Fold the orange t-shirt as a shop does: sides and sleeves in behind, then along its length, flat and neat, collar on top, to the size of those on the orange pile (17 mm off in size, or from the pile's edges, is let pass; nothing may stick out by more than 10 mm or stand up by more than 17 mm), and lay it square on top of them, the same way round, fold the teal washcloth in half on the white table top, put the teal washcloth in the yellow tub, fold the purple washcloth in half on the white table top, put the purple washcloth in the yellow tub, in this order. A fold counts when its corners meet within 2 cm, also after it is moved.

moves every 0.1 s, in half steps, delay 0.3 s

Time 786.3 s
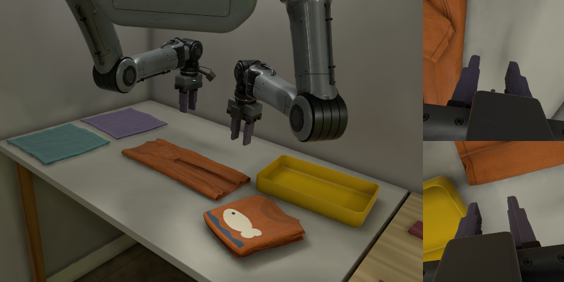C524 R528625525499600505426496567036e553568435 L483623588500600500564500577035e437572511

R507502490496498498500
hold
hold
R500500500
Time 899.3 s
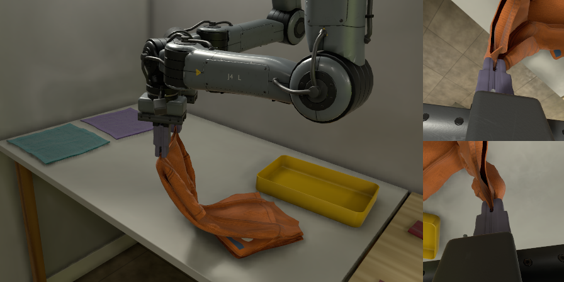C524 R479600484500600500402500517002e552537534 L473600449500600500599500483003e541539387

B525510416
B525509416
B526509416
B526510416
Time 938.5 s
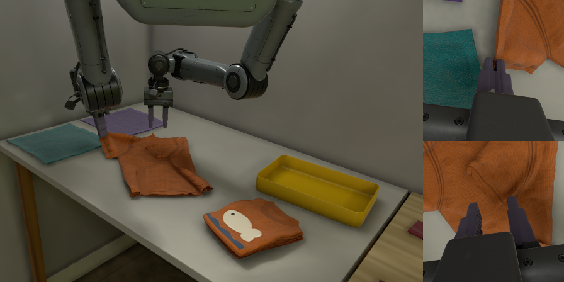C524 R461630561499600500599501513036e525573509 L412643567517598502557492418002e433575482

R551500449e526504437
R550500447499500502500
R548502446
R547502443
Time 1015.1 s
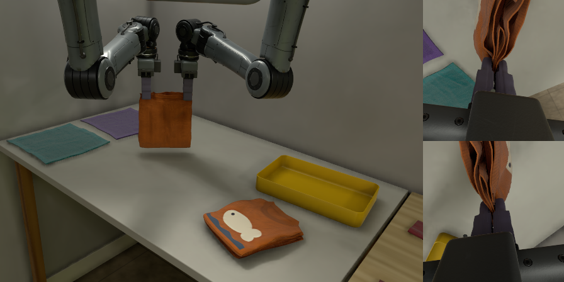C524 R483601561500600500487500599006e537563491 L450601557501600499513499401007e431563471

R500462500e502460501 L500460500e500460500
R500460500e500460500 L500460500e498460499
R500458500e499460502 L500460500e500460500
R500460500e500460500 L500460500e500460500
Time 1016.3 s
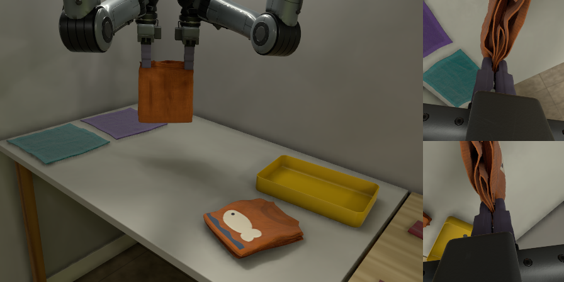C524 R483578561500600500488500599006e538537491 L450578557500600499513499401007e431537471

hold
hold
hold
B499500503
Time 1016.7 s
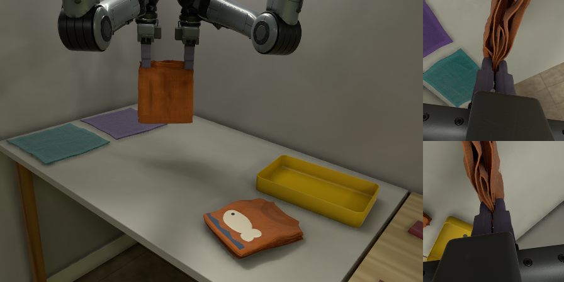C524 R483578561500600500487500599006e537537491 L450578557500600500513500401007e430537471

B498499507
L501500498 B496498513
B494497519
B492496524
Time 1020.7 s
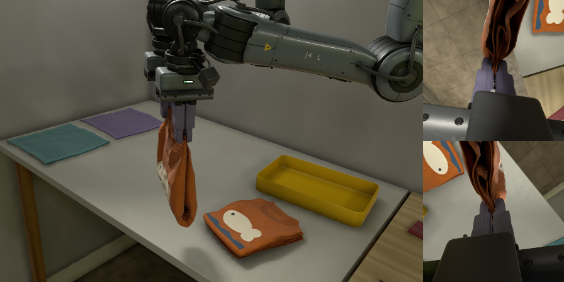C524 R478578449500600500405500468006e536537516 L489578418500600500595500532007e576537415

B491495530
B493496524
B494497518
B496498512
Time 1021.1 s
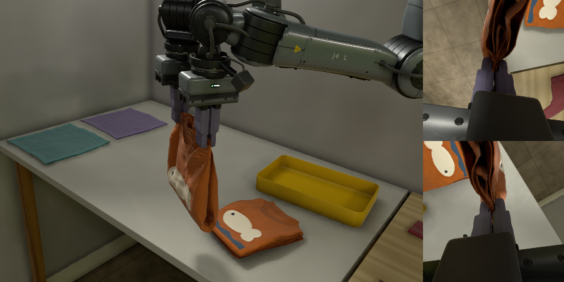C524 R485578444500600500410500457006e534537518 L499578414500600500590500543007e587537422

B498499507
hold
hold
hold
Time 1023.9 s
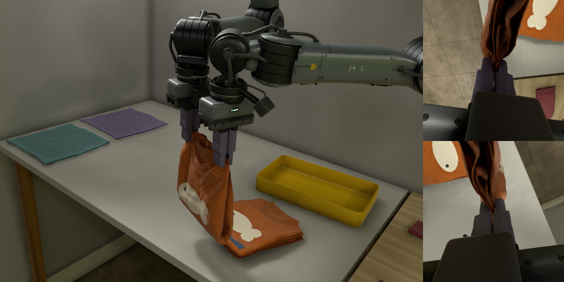C524 R490593451500600500415500448006e534537529 L508593423500600500585500553007e598538423

R514538507495500506500 L518540509497500505500
R516534508494500508500 L518536509496500507500
R520530513495500509500 L520530513495500509500
R524524515494500508500 L524522515495500511500
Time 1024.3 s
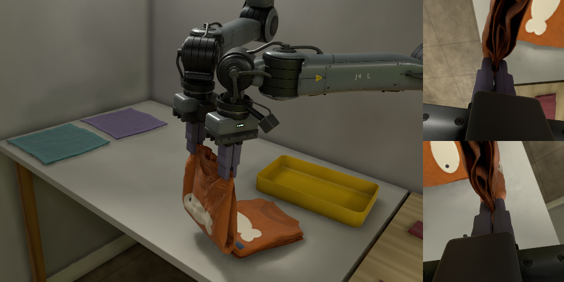C524 R493602454497600498415496447006e530537536 L511602426497600498585503553007e602537419

R529518517493498510500 L528518519494500512500
R535514520492498512500 L534516522494500512500
R535512520492500512500 L534514522492500512500
R536514521492500512500 L534514522492500512500
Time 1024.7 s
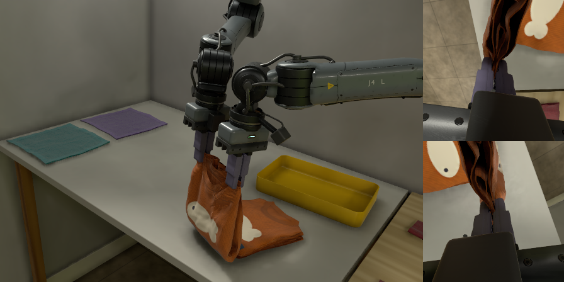C524 R498607456491599495415489448006e524535544 L515607428491599494584511552007e606537412

R536514521492500512500 L534512522494500512500
R532514521493500510500 L533512519495500511500
R520508514 L521508511
R508502506
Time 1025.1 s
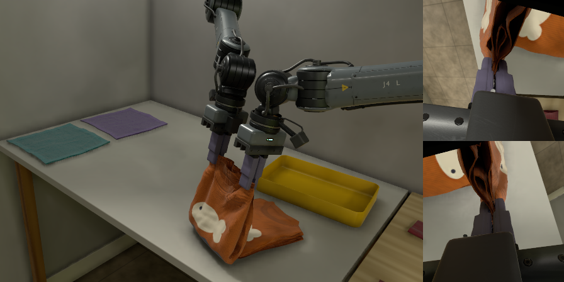C524 R506610461482598489417478449006e508530553 L523610433482598488583522551007e609533398

hold
L499500502500500500500
hold
L500500500
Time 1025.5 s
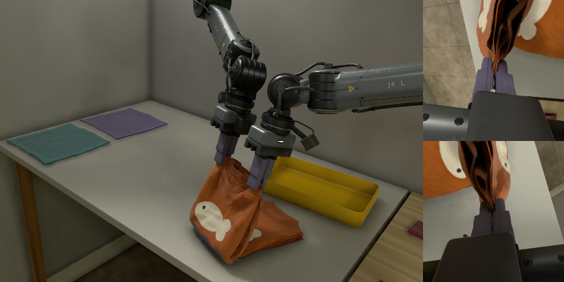C524 R509611463478597486418474449006e499527553 L527611435478597486582526551007e607531391

hold
R504502502498500504500 L504502505499500502500
R518508509496500507500 L516508513496500507500
R529514517495500511500 L528514516493500510500
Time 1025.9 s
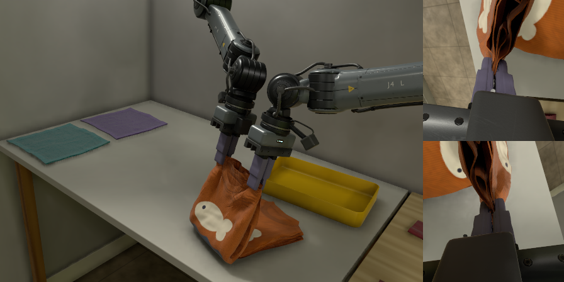C524 R509611463479597486418475449006e499527553 L527611435478597486582526551007e607531391

R532518521495500511500 L534518517493500510500
R530520520493500510500 L533520519495500511500
R530522520493498510500 L530522520495500511500
R530524520495498511500 L531524518494500508500
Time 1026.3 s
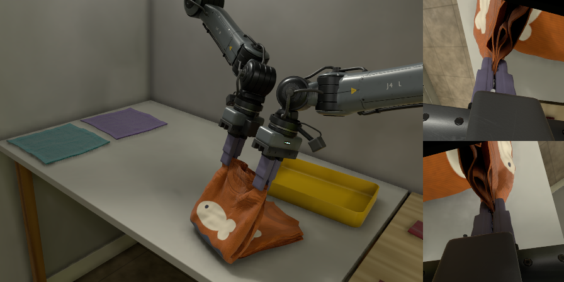C524 R514613466473595484419468450006e493526550 L531613438473595483581532550007e603530387

R528526519495500511500 L529526517494500508500
R529526517495500509500 L527526518494500508500
R528528516495500509500 L527528518494500508500
R526530515495500509500 L525530517495500509500
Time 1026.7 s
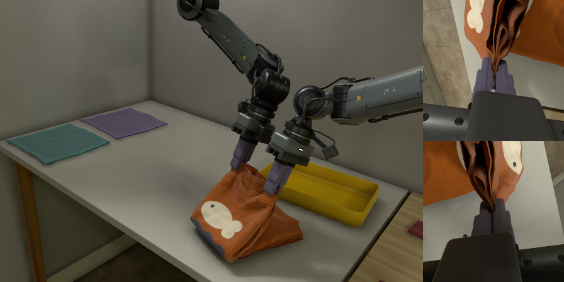C524 R520619470466592479422460451006e489527540 L538619442466592479578540548007e595530386

R526530515495500509500 L526530515495500509500
R522530514494500508500 L524532515494500508500
R522532514494500508500e550518499 L520532514494500508500
R520534513495500509500e558518505 L520532514495500509500
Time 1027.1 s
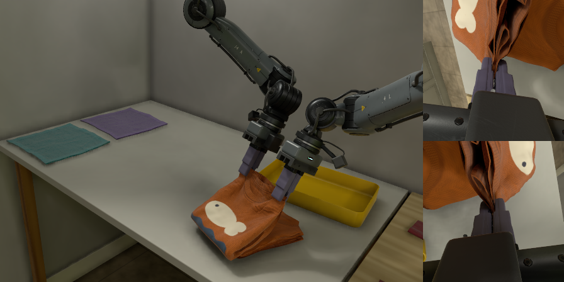C524 R526625474460588475425453453006e494530533 L543625446460588475575547547007e592532392

R520534513496500507500 L520534510496500507500
R515532510496500507500 L516532508497500505500
R512528508497500505500 L512530508497500505500
R512526506496500503500 L512526508496500503500
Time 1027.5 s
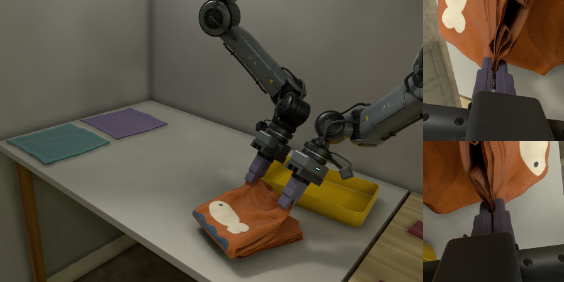C524 R531632477454584472428446455006e505534532 L548632449454584472572554544007e593535401

R508522506498500504500 L510522507496500503500
R507518504 L507518504
R505516503499500502500 L507516504499500502500
R504512502 L504512502
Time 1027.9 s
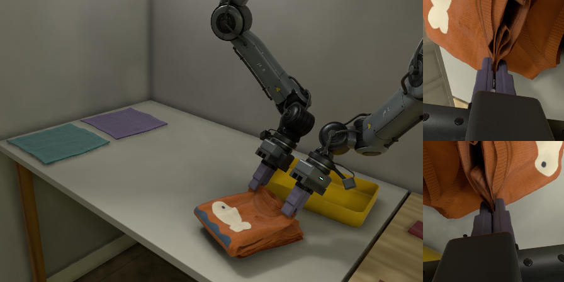C524 R534639479451582470431442457006e515536531 L551639451451582469569558543007e595537410

R504508502 L501508503
R502504501 L500504500
hold
hold
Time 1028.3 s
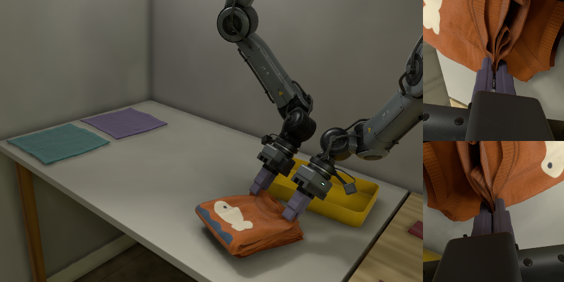C524 R535642479450581469431442457006e518537531 L552642451450581469569559543007e596537413

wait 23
L502500501
R502502501499498502500 L504502502
R504502502 L507502504500498500500
R505502503500496500500 L511502505500496500500
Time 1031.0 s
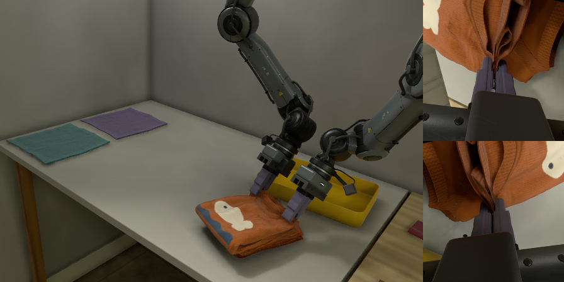C524 R535642479450581469431442457006e518537531 L552642451450581469569559543007e596537413

R508502502500494500500 L511502505500494500500
R506502501500494500500 L511502505500494500500
R508502502500494500500e506500510 L512502506500494500500
R505502503500494500500e509500513 L512502506500494500500
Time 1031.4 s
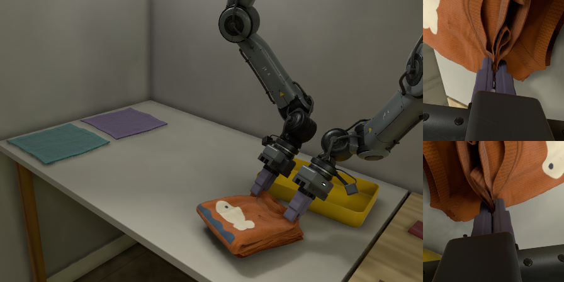C524 R535643479451581468433441455006e518537531 L554643452451581468568559544007e597538416

R507502504 L511502505
R504502500500496500500 L509500505500496500500
R504500500 L508500502500496500500
R501500503500498500500
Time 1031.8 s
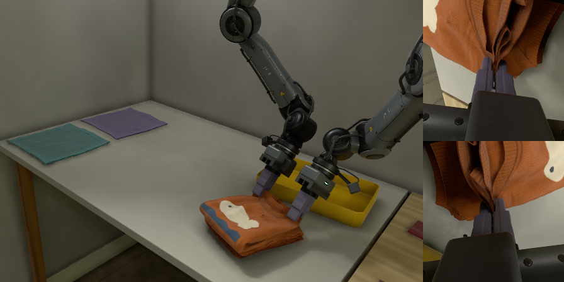C524 R537643480452581466434441453006e519537532 L556643453452581466566559547007e598538418

R502500501 L502502501
hold
hold
hold
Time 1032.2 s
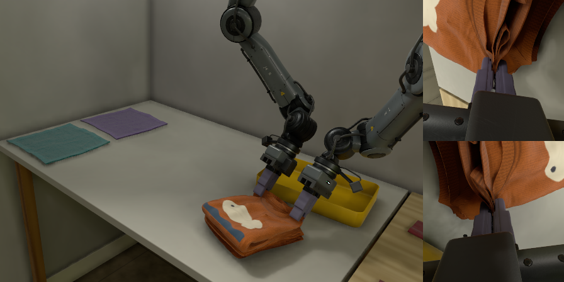C524 R538643480453581465435441452006e520537533 L557643454453581465565559548007e599538419

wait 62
R504500502 L504500502
R504500505500500500510 L504500505500500500509
R506500505501500498500 L506500505
R506500505502500496522 L504498505504500497521
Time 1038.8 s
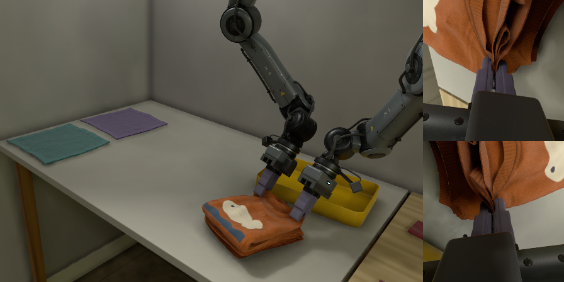C524 R538643480453581465435441452006e520537533 L557643454453581465565559548007e599538420

R507500504505500496500 L508498506505500496500
R509498505505498494536 L511498505505498494535
R512498508506500492500 L513498509507498490500
R512498511507500490500 L512498508507500490500
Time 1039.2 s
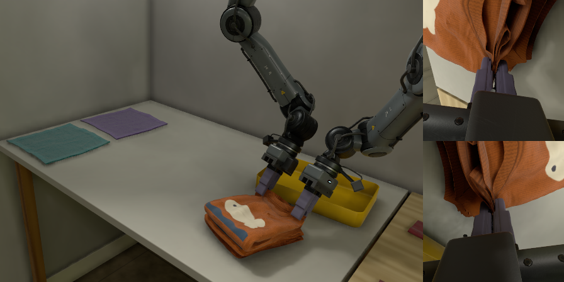C524 R539643481455583467434444451018e519537534 L559643455454582466566557549022e600538419

R518498509508500488500 L516498508507500490500
R519496512508500488500 L520496513508500488500
R522494514509500487500 L522494514509500487500
R522492514510500485500 L522492514512500486500
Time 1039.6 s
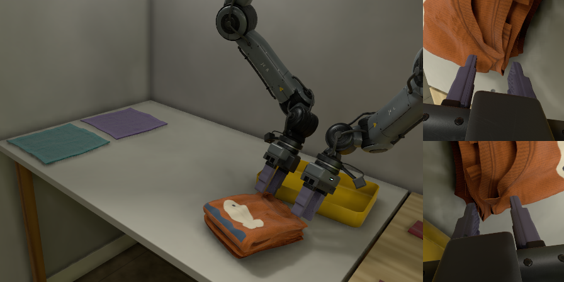C524 R542643483460587470431450448042e517536535 L561643456460587470569550552043e601537416

R520488513512500486500 L520488513512500486500
R517482511512500486500 L519482512512502486500
R513474509513502484500 L513474509513502484500
R508466506512504481500 L505466503512502481500
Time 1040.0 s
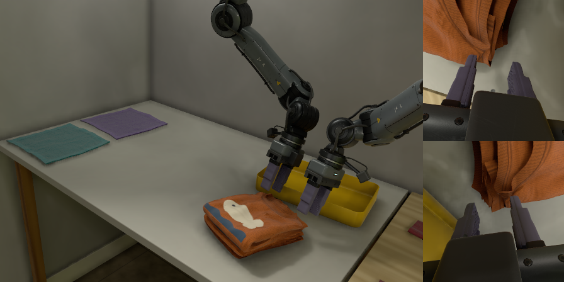C524 R547641486471593478426463444042e513535541 L567641460470593478574537556043e604536409

R501454498512504481500 L495456497514504482500
R489446495514504482500 L486446493514504482500
R479442485513502484500 L475440483511504483500
R470442480510502485500 L464442479512504486500
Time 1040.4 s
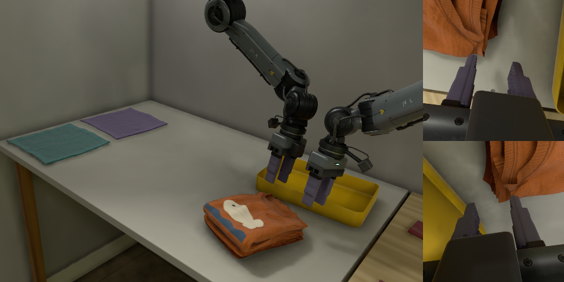C524 R549634488481597486421477443042e509533546 L569634461481597486579523557043e608535402

R461446476509504487500 L457446474511504488500
R457452474508504488500 L455452470508504488500
R456462473507504490500 L452462471505504489500
R456472475506504492500 L454472472504504493500
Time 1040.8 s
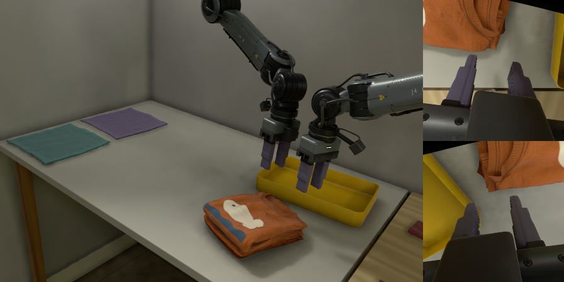C524 R544621484493600495418492444042e506529556 L562622457493600496582508556043e615531395

R465482480502504496500 L463482476502502496500
R478492486500504500500 L475492483501502498500
R488496494 L487496491
hold
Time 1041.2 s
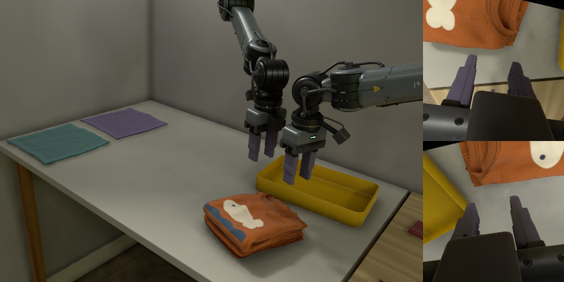C524 R535614479500600500416500446042e518528562 L552614451499600500584501554043e623531401

L500500500
hold
hold
R500504500 L502502501
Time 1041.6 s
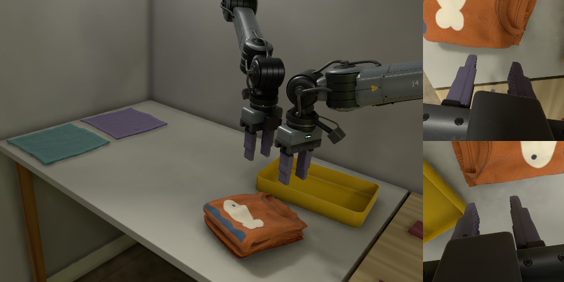C524 R533613477500600500415500447042e520528562 L550613449500600500585500553043e624531404

R502506501 L504506502
R505510503 L505510503
R508514506501500498500 L509514505501500498497
R512520508 L512520506501500498497
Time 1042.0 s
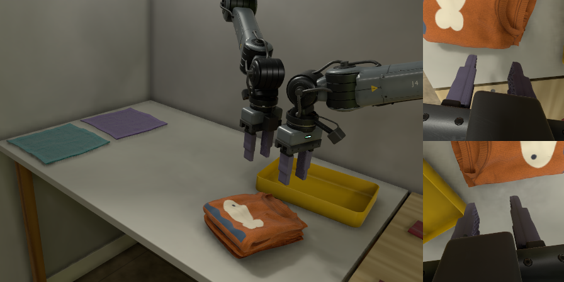C524 R533614477500600500415500447042e520528562 L550614449500600500585500553043e624531404

R514526507502500496497 L514526507501500498500
R514530507 L515532505501500498500
R517536511502500496500 L517536506504500497500
R514540512502500496496 L518538509504500497500
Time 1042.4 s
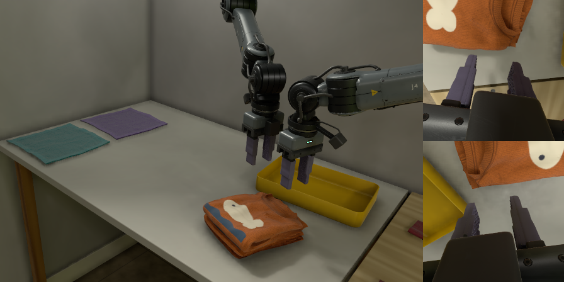C524 R535617479501600501415501447042e520529561 L552617450501600500585499553043e623531404

R513540509502500496500 L517540506502500496497
R512542506502500496500 L512542504502500496500
R511544505 L509544505502500496500
R507544504501500498500 L507544504
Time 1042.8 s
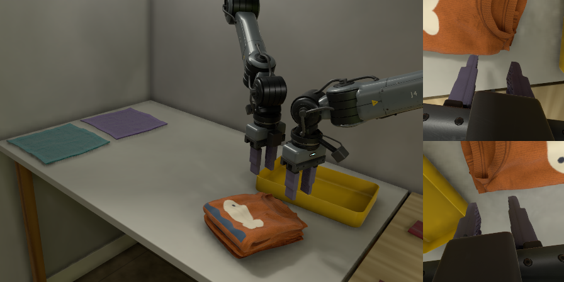C524 R538626481504600503415505447038e522530559 L557627452504600502585496553037e623532407

R504542502501500498497 L504542502501500498500
R502542501 L502542501
R501540503 L504540502
R502536501 L501536503
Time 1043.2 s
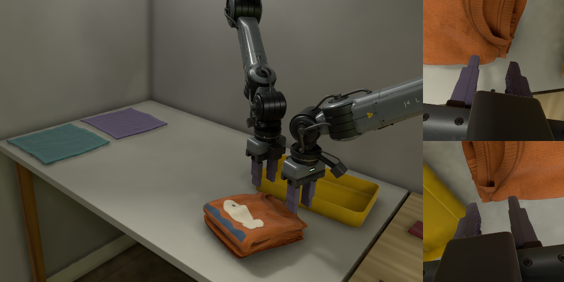C524 R540635482506600503415507447035e523531556 L558635453505600503585494553037e621533409

R500530500 L501530498
R500524500 L498524499
R500518500 L500518500
R502512501 L502512501
